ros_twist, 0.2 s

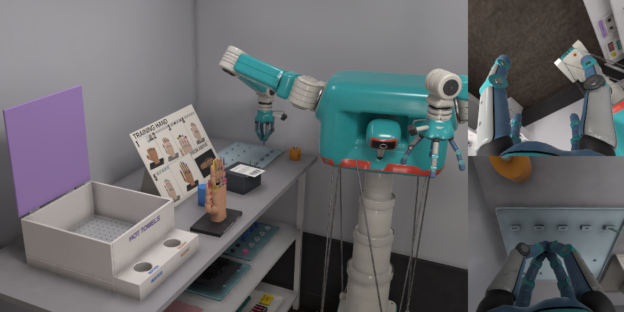R -293 -500 92, 1 -1 -100, 57 -82 2, 2, tips 0 -8 123, 7 0 123, 0 7 123, -7 0 123. L 487 148 349, 0 0 -100, 0 -100 0, 126, tips 0 73 123, 73 0 123, 0 -73 123, -73 0 123. Base. Camera 2011 64 921, -89 -27 -36, -29 96 0

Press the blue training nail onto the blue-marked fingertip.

right_twist: {linear: {x: 0.157, y: -0.111, z: 0.121}, angular: {x: -0.04, y: 0.00, z: 0.00}}
right_gripper: {position: 0.000}
right_thumb: {thumb_x: 0.000, thumb_y: 0.000, thumb_z: 0.000}
right_index: {index_x: 0.000, index_y: 0.000, index_z: 0.000}
right_middle: {middle_x: 0.000, middle_y: 0.000, middle_z: 0.000}
right_ring: {ring_x: 0.000, ring_y: 0.000, ring_z: 0.000}
left_twist: {linear: {x: 0.000, y: 0.000, z: 0.000}, angular: {x: 0.00, y: 0.00, z: 0.00}}
left_gripper: {position: 0.126}
left_thumb: {thumb_x: 0.000, thumb_y: 0.000, thumb_z: 0.000}
left_index: {index_x: 0.000, index_y: 0.000, index_z: 0.000}
left_middle: {middle_x: 0.000, middle_y: 0.000, middle_z: 0.000}
left_ring: {ring_x: 0.000, ring_y: 0.000, ring_z: 0.000}
cmd_vel: {linear: {x: 0.000, y: 0.000}, angular: {z: 0.00}}
